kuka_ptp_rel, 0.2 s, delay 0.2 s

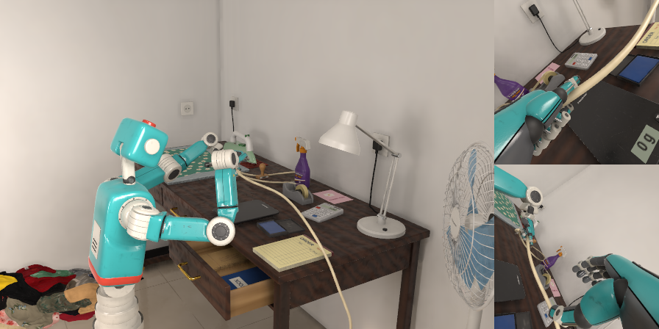R joints 86 32 -13 108 70 -87 11, 404 -96 409, 46 41 -79, 59 53 61, 44, tips 10 4 82, 14 58 83, 3 58 83, -8 58 80, -18 59 72. L joints 105 20 -31 28 64 -89 -5, 514 159 288, -15 -36 -92, -96 27 5, 0, tips 43 -59 57, 15 -30 36, 4 -28 33, -8 -27 30, -19 -24 30. Torso joints 177. Camera -281 -1344 832, 48 83 -28, 87 -50 0

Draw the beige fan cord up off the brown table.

R: GRIP(44.6)
L: PTP_REL {A1 -4.23, A2 2.77, A3 1.54, A4 9.07, A5 -0.83, A6 4.54, A7 2.17}
L: GRIP(0.1)
L: SET_thumb({thumb_x 0.3, thumb_y -0.9, thumb_z -0.7})
